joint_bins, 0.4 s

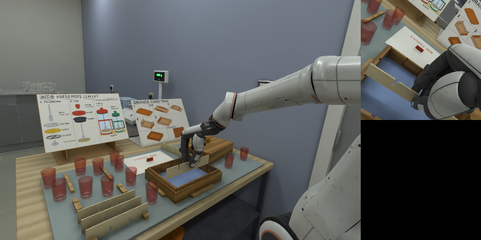R joints 24 -26 134 16 42 -52, 468 -96 949, 7 0 -100, 100 -1 6, 0, tips 21 58 176, 33 77 178, 8 77 178, -14 61 79, -31 59 72. Torso joints 370. Base. Camera 4 405 1278, 71 -66 -23, -67 -74 6

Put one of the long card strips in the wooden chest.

128 129 131 132 123 126 0 128 128 128 128 128 128 128 128 128 128 128 128 128 128 128 128 128 128 128
